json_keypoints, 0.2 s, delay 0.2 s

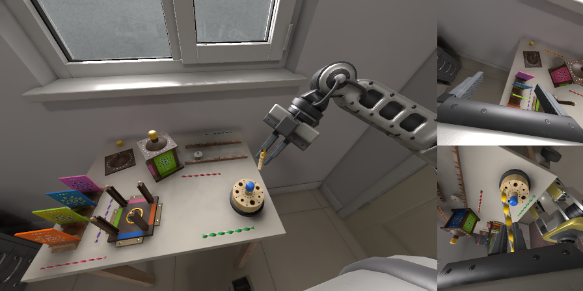R 336 -198 196, -8 55 -83, -88 -43 -20, 12. L 392 420 255, 64 1 -77, 2 -100 0, 110. Base. Camera 120 -21 473, 71 -18 -68, -25 -97 0
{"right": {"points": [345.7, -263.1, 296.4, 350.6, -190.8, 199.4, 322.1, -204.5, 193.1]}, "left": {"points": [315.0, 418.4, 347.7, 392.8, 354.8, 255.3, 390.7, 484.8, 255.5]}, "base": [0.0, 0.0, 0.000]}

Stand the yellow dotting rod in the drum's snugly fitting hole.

{"right": {"points": [312.4, -283.5, 266.9, 307.8, -194.7, 185.8, 288.6, -199.7, 183.8]}, "left": {"points": [315.2, 418.4, 347.4, 393.0, 355.0, 254.9, 390.7, 484.9, 255.2]}}
